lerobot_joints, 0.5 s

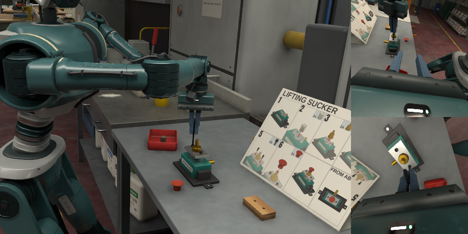R joints 92 3 -94 79 -87 86 164, 455 62 141, 0 1 -100, -100 -2 0, 4. L joints 39 106 -66 128 -7 44 -110, 309 244 200, 25 -90 -35, -96 -27 0, 36. Torso joints 433. Base. Camera 417 -1061 547, -2 95 -31, 100 4 5
{"right_j1.pos": 91.9, "right_j2.pos": 3.1, "right_j3.pos": -94.2, "right_j4.pos": 78.7, "right_j5.pos": -87.1, "right_j6.pos": 85.7, "right_j7.pos": 164.0, "right_grip.pos": 4, "left_j1.pos": 38.5, "left_j2.pos": 106.3, "left_j3.pos": -66.1, "left_j4.pos": 128.4, "left_j5.pos": -6.8, "left_j6.pos": 44.1, "left_j7.pos": -110.4, "left_grip.pos": 33, "t1.pos": 432.8, "forward.pos": 0.0, "left.pos": 0.0, "turn_left.pos": 0.0}

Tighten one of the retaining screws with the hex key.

{"right_j1.pos": 91.8, "right_j2.pos": 2.8, "right_j3.pos": -92.9, "right_j4.pos": 77.9, "right_j5.pos": -87.2, "right_j6.pos": 87.2, "right_j7.pos": 107.4, "right_grip.pos": 0, "left_j1.pos": 38.5, "left_j2.pos": 106.4, "left_j3.pos": -66.1, "left_j4.pos": 128.4, "left_j5.pos": -6.8, "left_j6.pos": 44.1, "left_j7.pos": -110.5, "left_grip.pos": 33, "t1.pos": 432.9, "forward.pos": 0.0, "left.pos": 0.0, "turn_left.pos": 0.0}
